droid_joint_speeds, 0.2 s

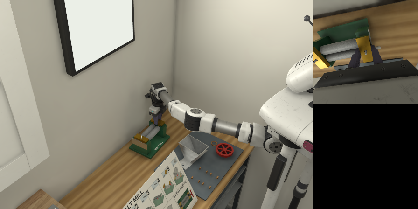R joints -37 91 103 54 81 81 145, 897 118 120, -1 -1 -100, 31 -95 0, 32. Torso joints 677. Base. Camera -269 1091 1432, 61 -50 -62, -63 -78 1

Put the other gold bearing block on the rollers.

[0.00, -0.02, 0.01, 0.02, 0.01, -0.02, -0.02, 1.00, 0.000, 0.000, 0.000, 0.00]
